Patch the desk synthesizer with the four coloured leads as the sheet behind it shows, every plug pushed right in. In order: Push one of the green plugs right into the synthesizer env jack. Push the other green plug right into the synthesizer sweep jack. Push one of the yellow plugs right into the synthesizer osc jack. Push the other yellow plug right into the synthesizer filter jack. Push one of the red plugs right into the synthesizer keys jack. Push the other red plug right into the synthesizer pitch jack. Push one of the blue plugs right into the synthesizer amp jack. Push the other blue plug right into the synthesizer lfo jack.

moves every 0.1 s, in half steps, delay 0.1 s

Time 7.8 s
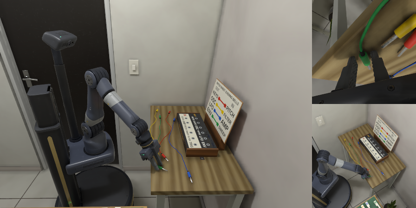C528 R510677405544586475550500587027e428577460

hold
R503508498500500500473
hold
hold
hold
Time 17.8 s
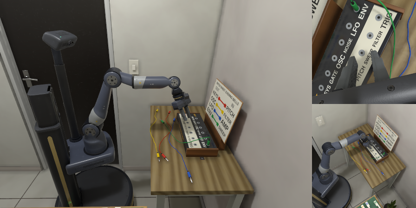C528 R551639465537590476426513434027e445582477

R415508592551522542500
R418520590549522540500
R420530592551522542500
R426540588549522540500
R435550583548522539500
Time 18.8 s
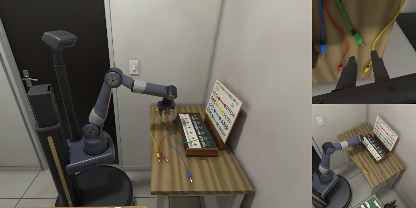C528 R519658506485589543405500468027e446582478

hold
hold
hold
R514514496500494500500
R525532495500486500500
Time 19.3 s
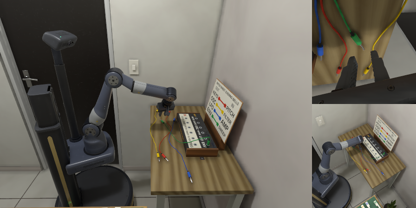C528 R518660507485589543406500467027e446582478

R521550499500480500500
R508554505500478500500
R499550510500484500500
R495540512499492498500
R493530511
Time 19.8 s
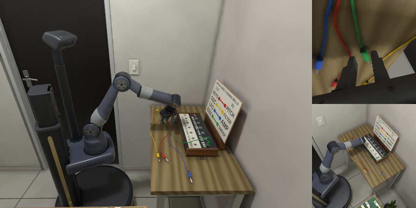C528 R522673508478589540412500453027e456588480

R492524510
R493512504
hold
hold
R498502501501500502473
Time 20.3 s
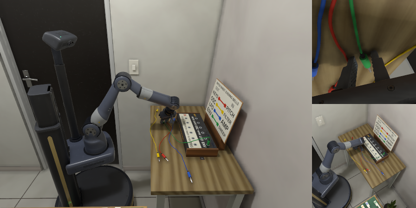C528 R521677510478589540412500452027e457589481

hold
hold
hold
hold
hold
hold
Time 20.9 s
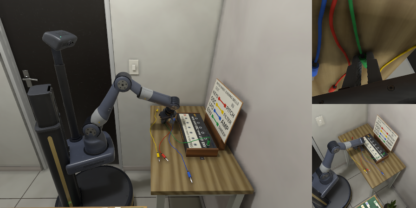C528 R521677510478589540412500452012e457589480

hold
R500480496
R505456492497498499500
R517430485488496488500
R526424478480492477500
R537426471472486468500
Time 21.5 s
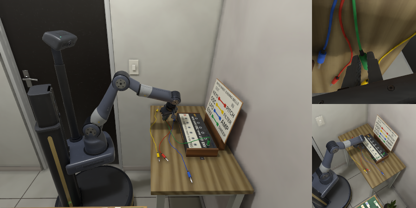C528 R524667508482592534413502450014e455587480

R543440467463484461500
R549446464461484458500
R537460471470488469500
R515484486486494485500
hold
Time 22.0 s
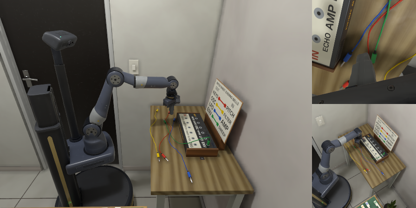C528 R534653500509599506422510438000e446583483

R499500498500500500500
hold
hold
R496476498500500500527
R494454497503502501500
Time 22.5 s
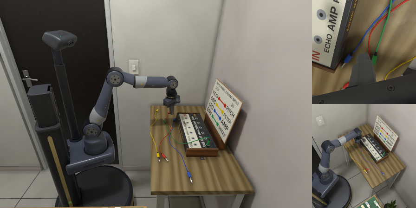C528 R534653500509599505423510437000e446583483

R482444492514516512500
R470452488528528523500
R468498493535536528500
R470546504537540531500
R477570516536538530500
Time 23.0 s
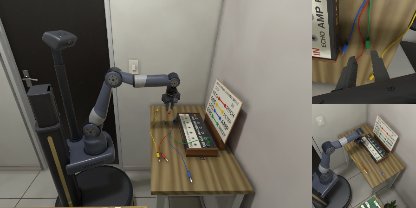C528 R528646498497597525410508458027e445582479

R484566521530532524500
R491552519518518515500
R494536513506506506500
R497520506
hold
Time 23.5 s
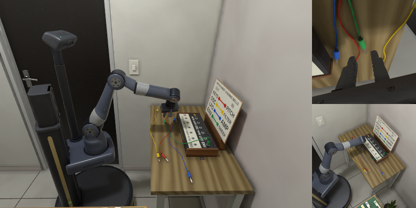C528 R525660503489589544403499477027e450584477

hold
hold
R498514508502500499494
R497532518502502499500
R496544521
R498546520500502500500
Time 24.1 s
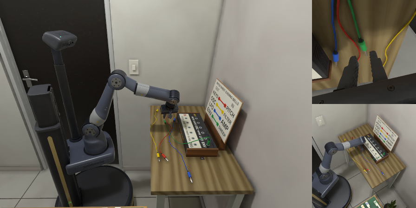C528 R525664505490589545403500477021e451585477

R498540515
R495530512
R497522511
R496518509
R493512504
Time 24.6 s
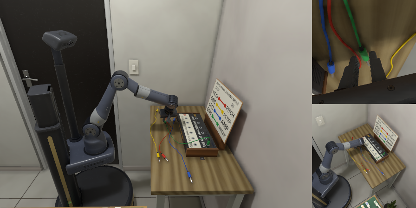C528 R525674509490589545402500478021e453586479

R487504498
R485500495
R485500495
R492508498
R496516500
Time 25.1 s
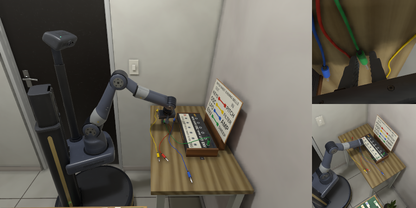C528 R522676509490589545402500478021e452586479

R497512499
hold
R499504498500500500479
hold
hold
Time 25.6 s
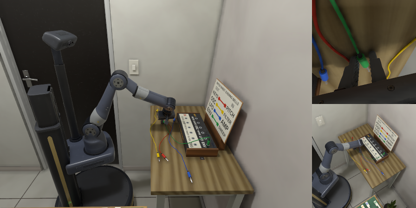C528 R521677509490589545402500478019e452586479

hold
hold
hold
R503482498
R508456493497500499500
R517430485487494489500
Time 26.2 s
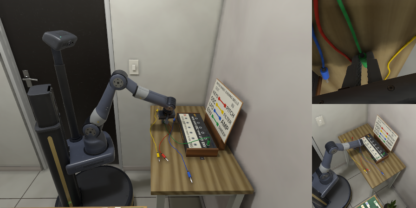C528 R522675509490589545402500478013e452586479

R527422475473486479500
R536428470464480470500
R541440467459476466500
R544446465455476464500
R549450462455476464500
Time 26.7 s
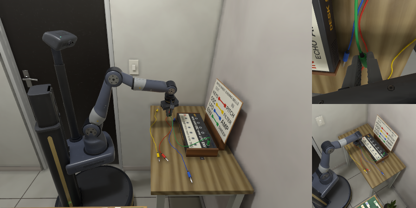C528 R531657502507598517409513461013e445582481

R554454458454476462500
R555458456455476464500
R554458454455476464500
R554460450455476464500
R554464445454476462500
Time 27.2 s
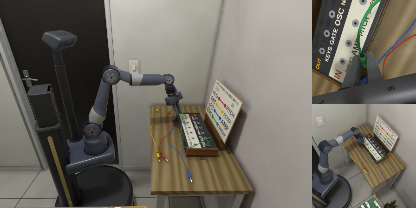C528 R546644490539590481427518434013e440580483

R550466440454476462500
R545470434454476462500
R538478431455476464500
R533492430459478466500
R526506434468482473500
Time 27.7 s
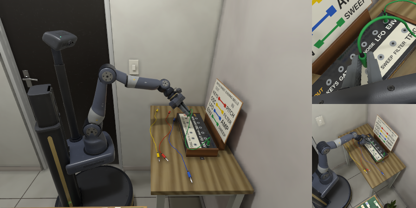C528 R558636473572558462449507414013e436578482

R520520451481488483500
R515524470491496493500
R507516484
hold
R499500498
